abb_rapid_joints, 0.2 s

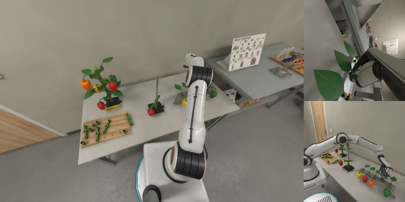R joints 18 57 58 -80 91 39, 646 -395 134, -53 -18 -83, 24 -97 5, 0, tips 22 53 176, 23 80 178, 9 62 101, -14 57 90, -30 56 81. Torso joints 463. Base. Camera 17 148 802, 60 -6 -80, -9 -100 0
MoveAbsJ [18.5,56.7,58.2,-79.8,91.0,38.9], vmax, fine, tool0;
g_MoveTo 0.0;
Set_thumb [21.5,53.0,176.0];
Set_index [23.0,80.2,178.0];
Set_middle [9.3,62.5,101.3];
Set_ring [-13.8,57.1,89.9];
Set_little [-29.9,55.9,80.9];
Set_torso [463.2];
Set_base [0.0,0.0,0.0];

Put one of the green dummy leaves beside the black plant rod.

MoveAbsJ [18.4,55.6,58.0,-79.9,92.0,37.5], vmax, fine, tool0;
Set_thumb [23.4,73.2,168.2];
Set_index [26.6,59.1,169.2];
Set_middle [9.3,62.5,97.4];
Set_ring [-13.9,57.3,86.8];
Set_little [-29.3,57.0,78.0];
